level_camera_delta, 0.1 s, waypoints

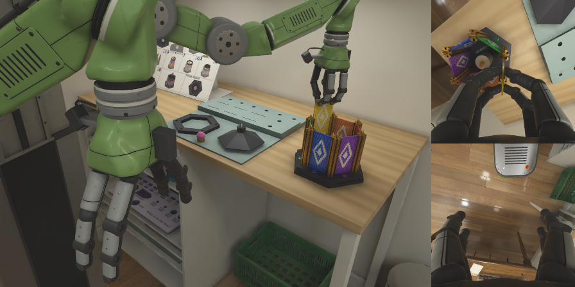R -88 276 319, 0 100 0, 45 0 89, 126, tips 18 -74 147, 18 74 147, -18 74 147, -18 -74 147. L 304 317 871, 0 100 0, -30 0 95, 0, tips 18 6 145, 18 -6 146, -18 -7 145, -18 5 146. Base. Camera 501, 0 46 89, 100 -1 0

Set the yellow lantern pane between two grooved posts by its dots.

R500500500500500500500 L499546500500500500500t500469477i500545462m500543464r500456461 B500500499
